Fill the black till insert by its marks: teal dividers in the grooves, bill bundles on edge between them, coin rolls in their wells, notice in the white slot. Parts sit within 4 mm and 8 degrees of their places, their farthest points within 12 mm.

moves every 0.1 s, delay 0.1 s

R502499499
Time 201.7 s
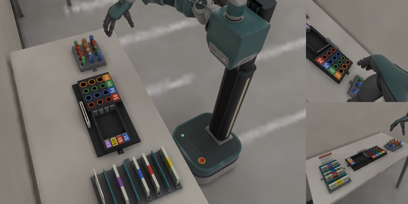C553 R465720520500600500414500449096t515488623i521606624m504606625r487607622l472604602e497722596

hold
Ri501500500r500489501l500498501
Ri502500500m501500500r500458494l502476507
Ri502500500m502500500r502437467l506446496
Rm502500500r503449447l507439468
Rr502477457l505461455
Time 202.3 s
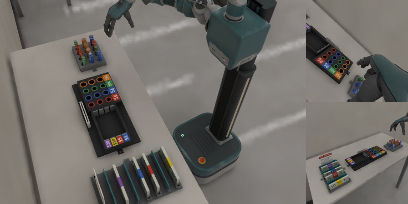C553 R465720520501600500414501449096t515488623i523605624m505606625r488550603l476563606e497722596

Rl501489465
Rr500500496l500500486
Rr500500498l501500497
Rr500500498l501500498 B503504500
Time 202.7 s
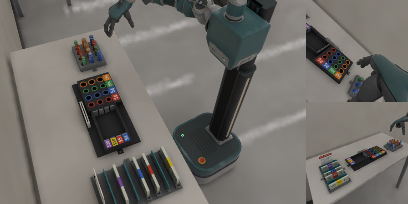C553 R465720520500600500414501449096t515488623i523606624m506606625r490540571l478538563e497722596

Rr500500498 B510513500
Rr500500498l500500498 B519525500
Rr500500498 B528537500
Rl500500499 B534545501
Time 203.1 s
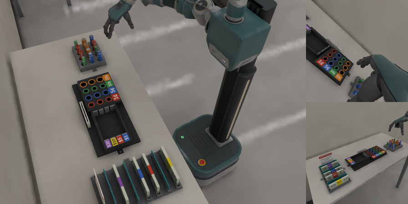C553 R465720515500600500414500449096t515488623i523606624m506606625r490539568l479538561e496723590

Rl500501499 B536549501
Rr500501499 B534546500
B530540500
B523530500
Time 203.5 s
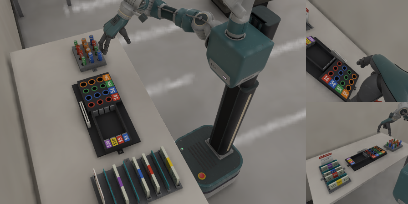C553 R462720486501600500414501449096t515488623i523606624m506606625r490540567l479539560e493722561

B513518500
hold
hold
hold
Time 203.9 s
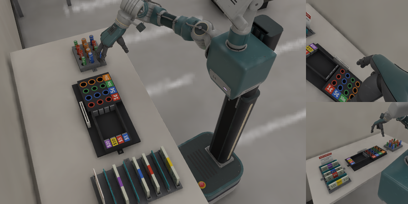C553 R461720479501600500414501449096t515488623i523606624m506606625r490540566l479539560e494722557

hold
hold
hold
hold
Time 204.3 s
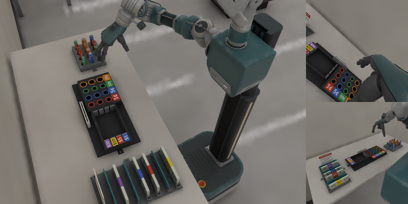C553 R461720480501600500414501449096t515488623i523606624m506606625r490540566l479539560e493722556

hold
hold
hold
R507504489t500502500i500495501m500498500e499498500
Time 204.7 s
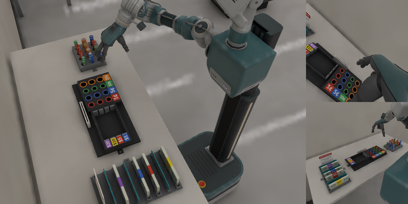C553 R461720480500600500414500449096t515488623i523606624m506606625r490540566l479539560e493722556

R513509478500501500500t500507501i500490501m500493500e493500492
R519514465500501501500t500512501i501486501m500488500e485504479
R522518458500502501500t500514501i501488500m500488500e482503474
R525520454499502501500t500511500i500489500m500488500e481502469
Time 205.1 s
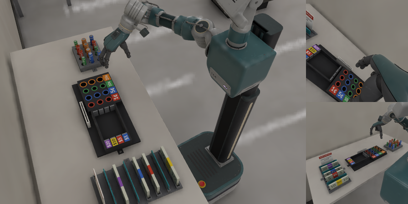C553 R466725469500600500413500450083t515497624i524593626m506597625r490540566l479539560e487723548

R526520454t500510500i500489500m500488500e482496470
R526521455499501501500t500511500i500488500m500488500e483493466
R525520455499502501500t500513500i500489500m500488500e483490462
R525521455t500511500i500488500m500488500e484488461
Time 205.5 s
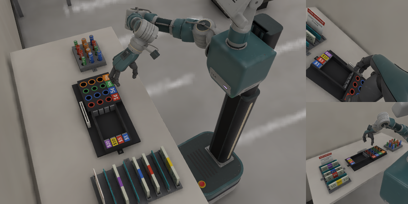C553 R474732453499600500412499452058t515509624i524580626m506584625r490540566l479539560e480722537

R525521455500502501500t500510500i500487500m500488500e485484457
R525521455t500509500i500488500m500488500e487486455
R525521455499502501500t500510500i500494500m500489500e491489450
R525521455t500510500i500496500m500495500e494489450
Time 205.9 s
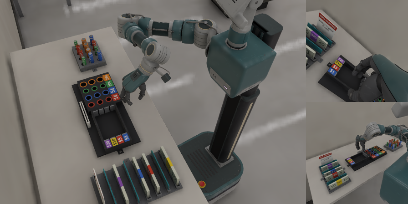C553 R484742431497600500411497455026t515524625i524564626m506567626r490540566l479539560e473715513

R525521455499501500500t500504500m500496500e497485449
R525520455500502501500t500504500e500488447
R525520455500502501500t500505499i499497499m500496499r500500499l500500499e505488445
R524521455499502501500t500502500i500500499m500499500e508492448
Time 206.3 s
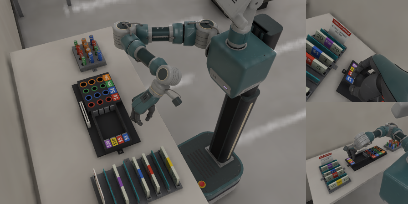C553 R492750415497600499410496457016t515530625i524561626m506562626r490540566l479539560e472711496

R524521455i500501500
R524521456499501501500m500501500
R524523456499501501500
R522527460499502501500r500500501
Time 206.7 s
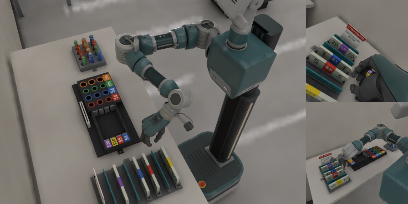C553 R501759396495600499409495459014t515532625i524561625m506561625r490540566l478539559e476710473

R519531467l501500501
R512531481
R505528493
R501518500
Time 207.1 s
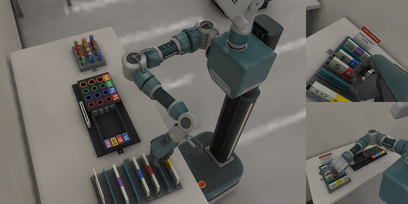C553 R508772382495600498408494461014t515532625i524562626m506561625r490540567l479539560e483718458

hold
hold
hold
hold
